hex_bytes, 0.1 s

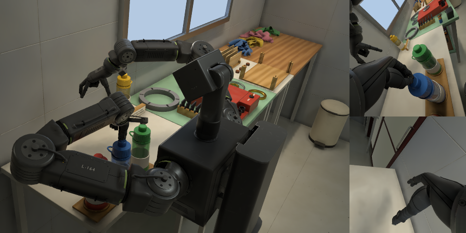R -208 663 1191, 0 100 0, -99 0 -15, 81, tips 13 -11 103, 20 89 104, 6 90 105, -8 34 56, -18 33 50. L -86 710 1010, 0 100 1, 6 1 -100, 0, tips 14 -39 103, 20 -44 105, 5 -39 104, -8 -35 49, -18 -34 44. Base. Camera 1736, 7 51 86, 99 -13 0

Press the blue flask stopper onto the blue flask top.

800800800800800800000800800800800800800800800800800800800800800800806804817800800800FFF7FC80C803800800800800800800800800800800800800800800800
